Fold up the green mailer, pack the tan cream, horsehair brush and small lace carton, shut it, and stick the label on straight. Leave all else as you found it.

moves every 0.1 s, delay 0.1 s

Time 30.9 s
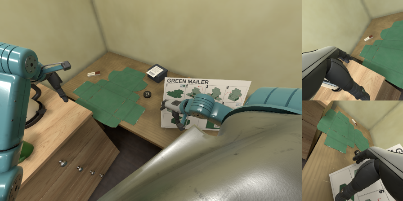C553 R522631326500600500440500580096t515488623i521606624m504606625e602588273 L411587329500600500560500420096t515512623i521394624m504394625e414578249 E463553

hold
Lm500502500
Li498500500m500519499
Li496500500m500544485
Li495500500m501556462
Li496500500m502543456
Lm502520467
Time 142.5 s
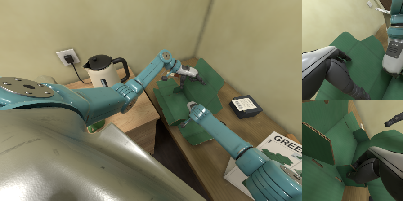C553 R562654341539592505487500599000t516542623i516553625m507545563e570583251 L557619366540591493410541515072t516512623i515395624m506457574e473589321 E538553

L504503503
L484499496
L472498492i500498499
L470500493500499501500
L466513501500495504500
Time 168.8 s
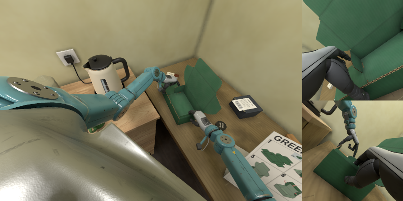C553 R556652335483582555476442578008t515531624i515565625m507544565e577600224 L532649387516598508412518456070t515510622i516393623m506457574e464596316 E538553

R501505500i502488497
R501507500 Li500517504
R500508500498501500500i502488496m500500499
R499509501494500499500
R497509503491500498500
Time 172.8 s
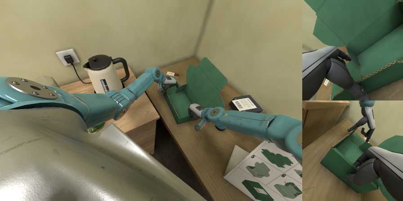C553 R556654336500600507471493596001t515535624i516557624m507545562e577555262 L531652386511599505411512456073t515513622i515394624m506457574e464596316 E538553

R499502499t502524490i504479491 L496471502t500498501i499511501
Rm500500501 L497461500i500513500
Rt503524490i504480490 L502470498496503503500i500512500
R500502498i504479490 L506488497492507505500i500512500
R500502490e512500494 L510497498490508506500i500513500
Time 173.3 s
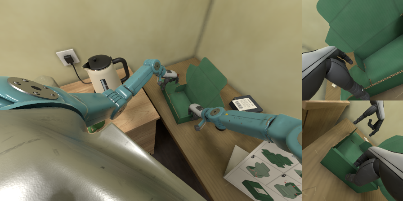C553 R556653336500600507471493596000t515537624i516555624m507545562e577555262 L530639385509600504410510457062t515510624i515411625m506457574e461595318 E538553

R501502480499501501500m499500500e523500488 L510499497490508506500i500512500
R502502474e527501484 L510498497491508507500i500512500
R502502474500501500500e526503483 L509498497492508506500t500491502i500504500
R501502474500501500500e525505482 L506498498494505504500t500479503i501512498m500500497
R501502474e524507480 Lt500494501i500503500m499500500
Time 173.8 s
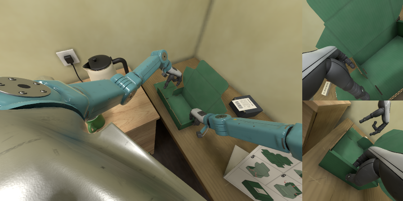C553 R557654327500600507472494596000t515536624i517555624m506545562e587555257 L534638383497599486405493470052t515509624i515428625m507457574e472583327 E538553

R501502474499501501500e523509478 Lt500495499m500500501
R502502474500502501500e522510477 Lt500497498m500500502
R502502474e520511477 Lt500493499
R502501474500501500500e518511476 Lt500491499
R502501474499501500500e516510477 Lt500488500
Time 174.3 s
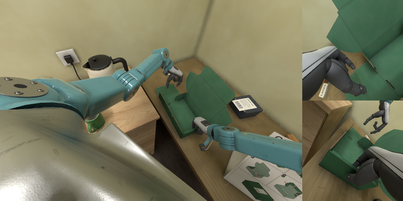C553 R558653314499600507474493596000t515536624i517555624m506545562e599559246 L535637383496599484404491472036t515495624i515431625m506457574e474581328 E538553

R501501474e514507479 Lt500487500
R501501475500501501500e513506480 Lt500487500
R502501475500502501500e512505480 Lt500494500i500507499m500500499
R502501474 Lt501486497i502517495m500500497
R502501474500501500500 Lt500498500i500499500m500499500
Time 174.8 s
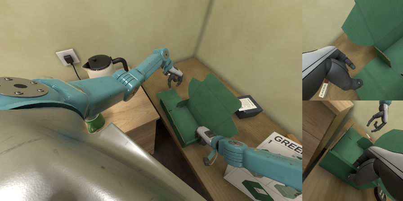C553 R559653301499600506476494597000t515536624i517555624m506545562e606562235 L535637383496599484404491472020t515479624i515432625m506457574e474581328 E538553

R502501475500501500500 Lt500494499i500501500
R501501477t505524490i503480491 Lt500503501i499489502m500500502
R501501484 Lt500502501i499495501
R500501493500501500500
hold
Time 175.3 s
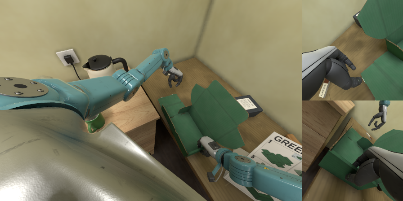C553 R560653290500600507477494597000t515536624i518555624m506545562e611564226 L535637383496599484404491472015t515474624i516433625m506456574e474581328 E538553

hold
hold
hold
L499500500
Rt506525489i502480490 L499499499
hold
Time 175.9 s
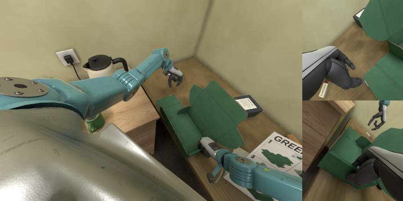C553 R560653290500600507478494597000t515536624i518554624m506545562e611564226 L535637383496599484404491472017t515476625i515431625m506456574e474581328 E538553

hold
hold
R500501499500504501500t506527488i504479489
R499501499500508501500i504478489
R499501499500509500500t507528487
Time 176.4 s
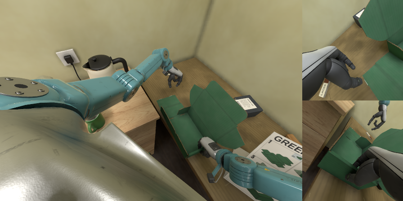C553 R560653290500600506479494598000t515536624i517554624m506545562e611564225 L535637383496599484404491472017t515476625i515431625m506456574e473581328 E538553

R499501499500510500500
R500501499500510500500e497506500
R500501499500510500500
R500501500500509500500
R500501500500509501500
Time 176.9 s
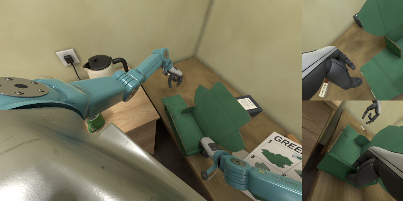C553 R560654290501600506495494600000t515536624i517554624m506545562e609567225 L535637383496599484404491472017t515476625i515431625m506456574e474581328 E538553

R500501499
R500501499501503500500
hold
hold
hold
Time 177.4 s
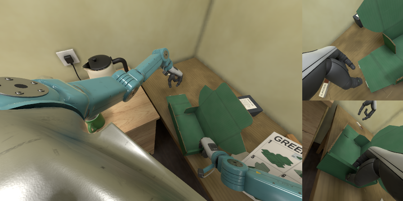C553 R560654290502600506503494600000t515536624i517554624m506545562e609569224 L535637383496599484404491472017t515476625i515431625m506456574e474581328 E538553

R499501500 L498501500 B500500499
R498501500500500500500 L496501500 B501500497
R497501501t509529487 L494500500500499500500 B501501495
R496501501500499501500 L492500501500498500500 B502501494
R495501501500498501500 L489500500500498500500 B502501492
R494501502 L487500500500498500500 B503501489
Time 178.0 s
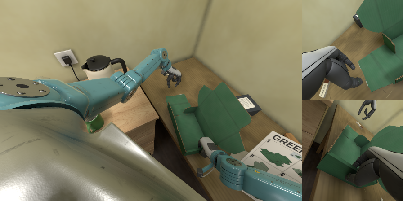C553 R559653290501600506502494600000t515536624i517554624m506545562e608569225 L532637383496599484405491470017t515476625i515431625m506456574e471583327 E538553

R493501502500498500500 L486500500500498500500 B503502487
R493501502500497500500 L484500500500497500500 B503502486
R492501502500497500500 L481501499500497500500 B504502485
R491501502501497501500 L479500499500496500500 B504502483
R490501502501497501500 L479500498500496500500 B504503482
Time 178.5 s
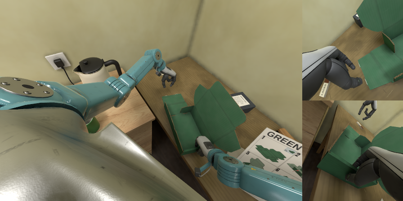C553 R555653291501600506497494600000t515536624i517554624m506545562e607570227 L524637382497599484406492466017t515476625i515431625m506456574e464588325 E538553

R490501502500497500500 L477500498500496500500 B505503481
R488501503500496500500 L475501498500496500500 B505503479
R488501503500496501500e495499509 L474501498499496500500 B505503478
R488501502500496501500 L474500496499495500500 B506503478
R487501502500495500500 L473500496500495500500 B506503477
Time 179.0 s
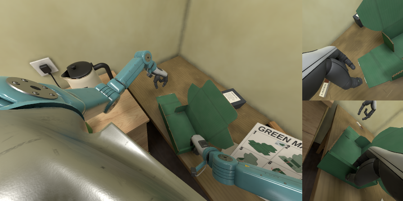C553 R549654293500600506490494599000t515536624i517554624m506545562e605570231 L512637381498599484409492459017t515476625i515431625m506456574e453593321 E538553

R487501502500495500500 L472501496500495500500 B506503476
R487501502500495501500 L472500495500495500500 B506503476
R487501502500495501500 L472500494500495500500 B506503476
R487501501500495500500 L472500493500495500500 B506503476
R487501501501496500500 L472500493499495500500 B506503476
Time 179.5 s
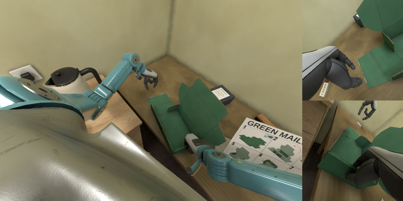C553 R543654294500600506481494598000t515536624i517554624m506545562e602570235 L497637379500599484413492451017t515476625i515431625m506456574e440596316 E538553

R487501501500496501500 L473500493499495501500 B506503477
R487501501500496501500 L474501493500495501500 B505503477
R488501501500495500500 L474501493500496500500 B505503477
R488501500500495500500e495499508 L475500492500496500500 B505503478
R488501499500496501500e495499507 L477500492500496500500 B505503479
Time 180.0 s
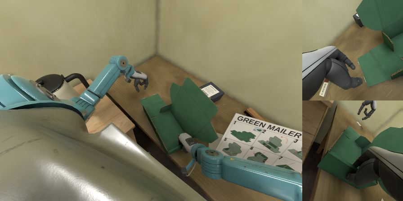C553 R536654295500600506472494596000t515536624i517554624m506545562e599570238 L483637375501599484418491443017t515476625i515431625m506456574e429598309 E538553

R489501499500497501500 L478500492500496500500 B505502480
R489501499500496500500 L479500492500496500500 B505502482
R491501499500496500500 L481500492499496500500 B505502483
R491501499500497500500 L483500493499497500500 B504502484
R492501500500498500500t509529487 L485500494500497500500e493502489 B503502486
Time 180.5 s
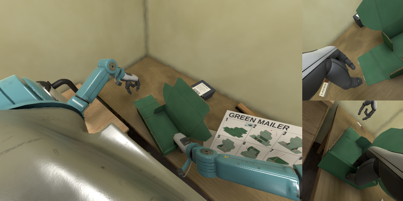C553 R530653295499600506465494593000t516536624i517554624m506545562e597570242 L471637371502599484423492437017t515476625i515431625m506456574e421598301 E538553

R494501499500498501500 L486500494500497500500e495503489 B503502488
R494501499500498501500 L488501495500498500500 B503502489
R495501500 L490501496500498500500 B502501491
R496501500500499500500 L493500497 B502501493
R497501499 L495499497 B501501495
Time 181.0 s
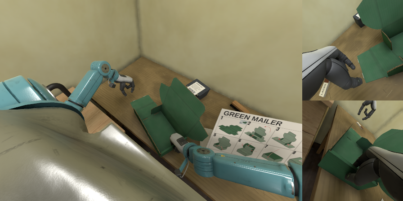C553 R527653294499600506461494592000t516536624i517554624m506545562e595570243 L465637368503599484425492434017t515476625i515431625m506456574e417599296 E538553

L497500499 B501500497
hold
hold
L500500500
hold
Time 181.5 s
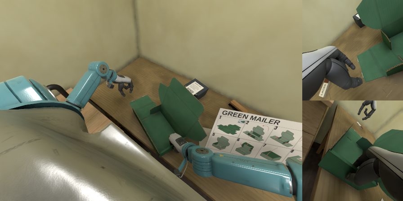C553 R526653294499600506460494592000t516536624i517555624m506545562e595570244 L463637367503599484426492434017t515476625i515431625m506456574e416599295 E538553

hold
hold
R500500500500500500500 E505506
E518518
E528528
E526525
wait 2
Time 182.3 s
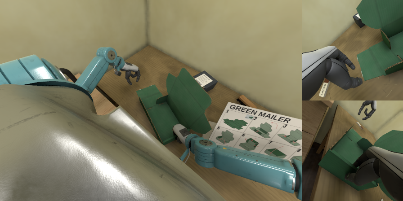C558 R531652293499600506468494595000t517537624i517555624m506545562e595568237 L475635371502599484420492440017t515476625i515431625m506456574e422597304 E543558

hold
hold
hold
hold
R500500500500496500500e502500497
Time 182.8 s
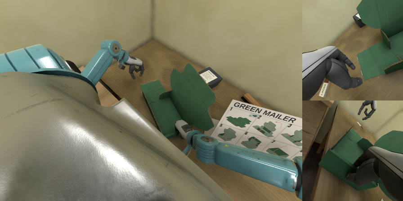C560 R533651293500600506471494595000t517537624i517555624m506545562e595568235 L479635372501599484419492442017t515476625i515431625m506456574e424597306 E545560

R500499500500492500500e504500495
R500499500500490500500e504500495
R500499500500490500500e503500496
R500500501500490500500t506527487e502499498
R500500501500490501500e502498499
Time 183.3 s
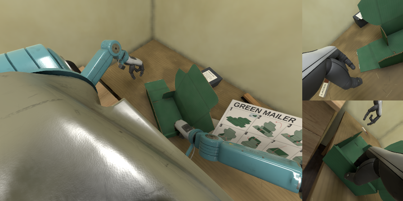C560 R533651292499600506457494590000t520537624i517555624m506545562e596568233 L479635372501599484419492442017t515476625i515431625m506456574e424597306 E545560

R500500500500490501500e502497500
R500499500500491500500t502526488i505477488e501496501
R500500500500494500500
Rt500526488i505477488
R500500500
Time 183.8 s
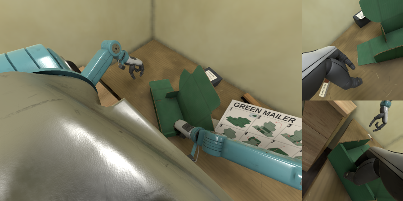C560 R533651293498600506444494583000t522537624i516555624m506545562e597567233 L479635372501599484419492442017t515476625i515431625m506456574e424597306 E545560

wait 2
Rt499526488
R499500499
R499499498
Rt498525488i505476487
hold
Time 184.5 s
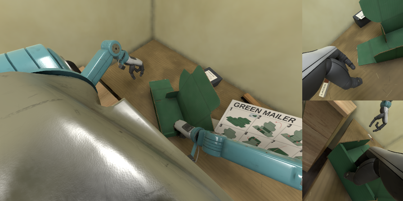C560 R532651292498600506444494583000t521538624i516555624m506545562e597567233 L479635372501599484419492442017t515476625i515431625m506456574e424597306 E545560

hold
Le505504498
Rt497526488 Le514510496
Le521513494
Le523512494
